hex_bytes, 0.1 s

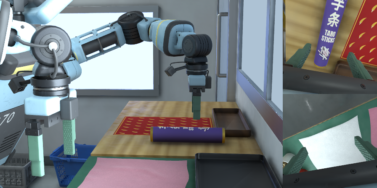R -163 254 753, 0 100 0, 29 0 96, 110. L 167 295 1304, 0 100 0, 8 0 100, 85. Base. Camera 391, 0 18 98, 100 1 0

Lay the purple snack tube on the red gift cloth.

80080080080080080000083E7EA89B7E380781B3A3800800800
